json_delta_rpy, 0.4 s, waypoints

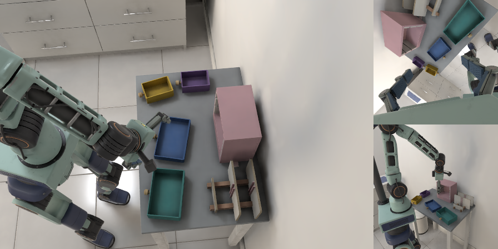R 365 94 1108, 10 44 -89, -36 -82 -44, 138. Base. Camera 591 -282 2073, -13 42 -90, 96 28 -1

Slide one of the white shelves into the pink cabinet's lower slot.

{"arm": {"position": {"x": -20.7, "y": -51.4, "z": -43.3}, "rotation": {"roll": -20.7, "pitch": 7.9, "yaw": 45.8}}, "base": {"forward": -0.1, "left": 0.0, "turn_left": 0.0}}
